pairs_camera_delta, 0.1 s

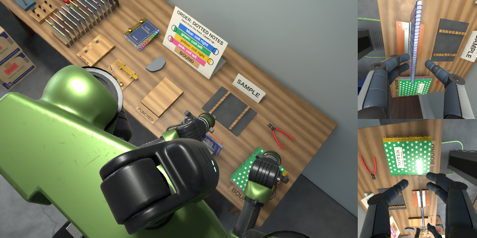R 302 191 1107, 1 34 94, -67 70 -25, 37, tips 0 -28 145, 12 26 147, -12 26 147. L 108 44 1193, 13 21 97, 65 -76 7, 32, tips 0 25 146, 12 -24 146, -12 -24 147. Base. Camera 1336, -1 -35 -94

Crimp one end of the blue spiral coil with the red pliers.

R: position x=+0 y=+0 z=+0 grip=-1 thumb thumb_x=+0 thumb_y=+0 thumb_z=+0 index index_x=+0 index_y=+0 index_z=+0 middle middle_x=+0 middle_y=+0 middle_z=+0 | L: position x=-3 y=+2 z=+24 rotation rx=-7.7 ry=-5.9 rz=+3.4 grip=+1 thumb thumb_x=+0 thumb_y=+0 thumb_z=+0 index index_x=+0 index_y=+0 index_z=+0 middle middle_x=+0 middle_y=+0 middle_z=+0 | base forward=+0 left=+0 turn_left=+0.0
